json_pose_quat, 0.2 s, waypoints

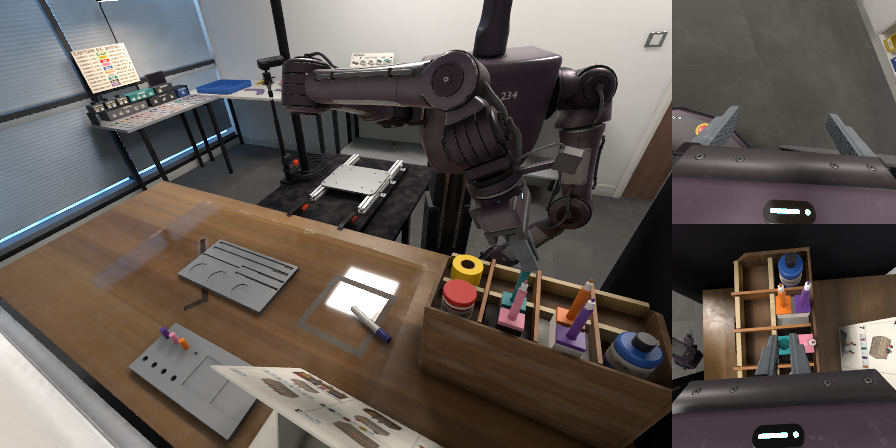R 540 -43 1226, 20 46 -86, 92 -40 0, 13. L 18 271 614, -20 66 -72, 71 61 36, 110. Base. Camera 906 -270 1576, -79 -13 -60, -9 99 -10
{"right": {"position": [0.540, -0.043, 1.226], "rotation": [0.143, -0.807, -0.530, -0.220], "gripper": 0.013}, "left": {"position": [0.018, 0.271, 0.614], "rotation": [0.230, -0.333, -0.866, -0.295], "gripper": 0.110}, "base": [0.000, 0.000, 0.000]}

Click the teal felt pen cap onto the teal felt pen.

{"right": {"position": [0.539, -0.043, 1.225], "rotation": [0.141, -0.811, -0.525, -0.217], "gripper": 0.024}, "left": {"position": [0.018, 0.271, 0.615], "rotation": [0.228, -0.329, -0.869, -0.291]}}
